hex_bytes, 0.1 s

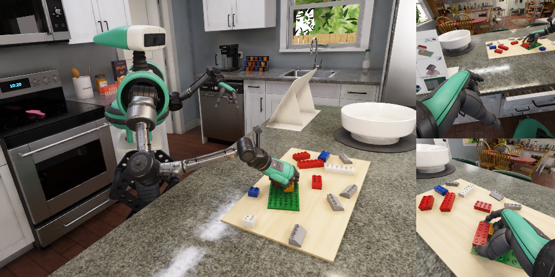R 224 516 869, 16 86 48, 95 1 -33, 36, tips 17 14 124, 22 85 125, 6 45 63, -10 43 56, -22 42 51. L 69 392 1441, -18 87 -46, -92 1 39, 72, tips 15 12 123, 16 -106 124, 6 -43 75, -10 -40 67, -21 -39 59. Base. Camera 1468, -3 36 93, 100 7 0

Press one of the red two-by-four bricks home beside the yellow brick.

8008008008008008009F280C7EF80080780E7F5800800800800800800800800800800800800800800800406800800800800800800800800800800800800800800800800800800
